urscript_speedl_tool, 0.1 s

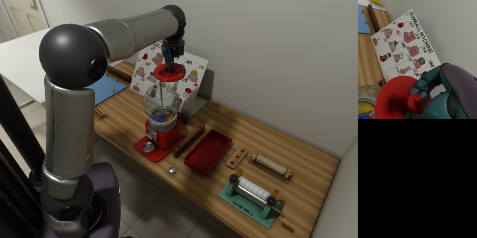R -33 450 786, 2 100 1, -2 -1 100, 23, tips 15 26 124, 23 65 125, 5 64 125, -10 43 56, -22 41 51. Base. Camera 823, 0 67 74, 100 0 0

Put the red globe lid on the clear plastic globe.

speedl(in_tool([0.072, -0.024, 0.054, 0.00, 0.00, 0.00]), a=5)
rq_move(233)
set_thumb([0.000, 0.000, 0.000])
set_index([0.000, 0.000, 0.000])
set_middle([0.000, 0.000, 0.000])
set_ring([0.000, 0.000, 0.000])
set_little([0.000, 0.000, 0.000])
set_base([0.000, 0.000, 0.00])
